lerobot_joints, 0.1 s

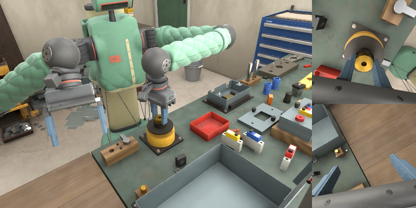R joints 85 45 -58 95 -119 96 45, 922 -315 200, 55 -5 -83, -9 -100 0, 110. L joints 101 19 -89 85 -81 95 -2, 830 -57 100, 0 0 -100, -93 -37 0, 35. Torso joints 467. Base. Camera 1376 -282 539, -78 31 -54, 40 91 -6
{"right_j1.pos": 84.8, "right_j2.pos": 45.3, "right_j3.pos": -58.3, "right_j4.pos": 95.0, "right_j5.pos": -118.5, "right_j6.pos": 95.6, "right_j7.pos": 45.4, "right_grip.pos": 100, "left_j1.pos": 100.9, "left_j2.pos": 19.4, "left_j3.pos": -89.1, "left_j4.pos": 85.2, "left_j5.pos": -80.8, "left_j6.pos": 94.9, "left_j7.pos": -2.1, "left_grip.pos": 31, "t1.pos": 466.6, "forward.pos": 0.0, "left.pos": 0.0, "turn_left.pos": 0.0}

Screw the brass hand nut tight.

{"right_j1.pos": 84.8, "right_j2.pos": 45.3, "right_j3.pos": -58.3, "right_j4.pos": 95.0, "right_j5.pos": -118.5, "right_j6.pos": 95.6, "right_j7.pos": 45.4, "right_grip.pos": 100, "left_j1.pos": 99.9, "left_j2.pos": 19.5, "left_j3.pos": -87.7, "left_j4.pos": 85.3, "left_j5.pos": -81.7, "left_j6.pos": 95.9, "left_j7.pos": -27.7, "left_grip.pos": 0, "t1.pos": 466.8, "forward.pos": 0.0, "left.pos": 0.0, "turn_left.pos": 0.0}
